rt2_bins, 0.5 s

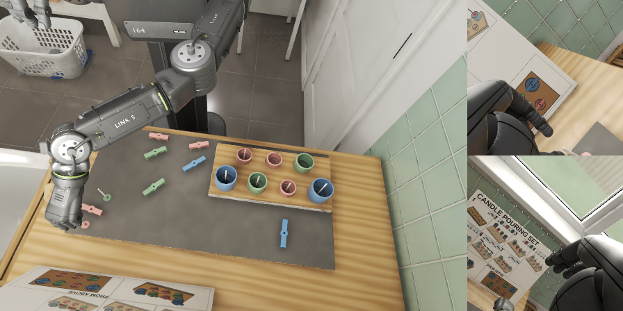R 492 -27 508, 10 -5 -99, 97 -23 11, 81, tips 13 -10 103, 18 89 104, 3 90 105, -11 90 102, -24 88 86. L 639 -168 83, 6 -2 -100, -94 34 -7, 9, tips 13 -24 105, 13 -54 105, 6 -37 63, -8 -33 55, -18 -33 50. Base. Camera 822 157 713, -48 7 -87, 3 100 6

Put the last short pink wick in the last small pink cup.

0 128 128 128 128 128 128 0 128 128 128 128 128 128 128 128 128 128 128 128 128 128 128 127 128 115 128 128 128 226 128 128 128 128 128 128 128 128 128 128 128 128 128 128 128 128 128 128
